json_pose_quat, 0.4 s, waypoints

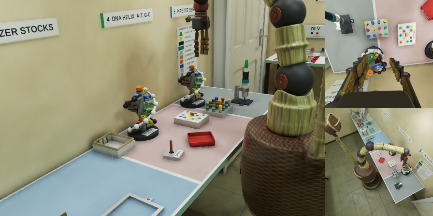R 417 -493 326, 2 -1 -100, 43 90 0, 60. Base. Camera 231 1060 603, 24 -90 -35, -97 -24 -5
{"arm": {"position": [0.417, -0.493, 0.326], "rotation": [0.009, 0.222, 0.975, -0.002], "gripper": 0.060}, "base": [0.000, 0.000, 0.000]}

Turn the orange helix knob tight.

{"arm": {"position": [0.415, -0.491, 0.326], "rotation": [0.003, 0.222, 0.975, 0.002]}}
